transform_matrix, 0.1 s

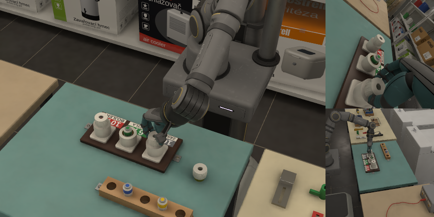R 453 13 920, 0 0 -100, -41 -91 0, 26, tips 9 19 104, 19 58 105, 3 58 105. Base. Camera 1153 365 1775, -65 -31 -69, -43 90 0
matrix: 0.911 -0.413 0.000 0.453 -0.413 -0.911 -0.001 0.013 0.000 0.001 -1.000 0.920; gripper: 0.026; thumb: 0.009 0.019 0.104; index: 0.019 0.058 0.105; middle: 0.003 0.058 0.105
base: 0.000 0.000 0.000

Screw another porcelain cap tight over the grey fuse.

matrix: 0.683 -0.730 -0.001 0.454 -0.730 -0.683 -0.001 0.013 0.001 0.002 -1.000 0.920; gripper: 0.010; thumb: 0.016 0.040 0.098; index: 0.017 0.046 0.101; middle: 0.003 0.051 0.103
